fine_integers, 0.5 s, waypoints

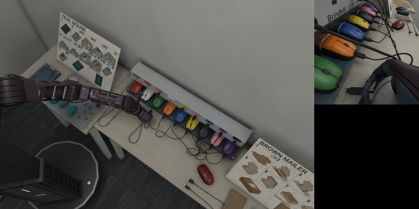R 127 -648 33, 40 -21 -89, -77 -60 -20, 0, tips 14 33 91, 16 42 92, 6 36 57, -8 35 51, -18 34 46. Base. Camera -418 -574 1293, 43 -9 -90, -17 -99 2
12721,-64789,3295,27127,-13957,7290,0,1399,3277,9073,1603,4206,9170,576,3642,5665,-801,3507,5092,-1792,3413,4613,0,0,0

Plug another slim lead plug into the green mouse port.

12602,-64741,3495,25371,-14766,10377,0,1496,3684,8873,1705,3853,8912,568,3637,5670,-828,3495,5027,-1763,3415,4585,-11,-9,2
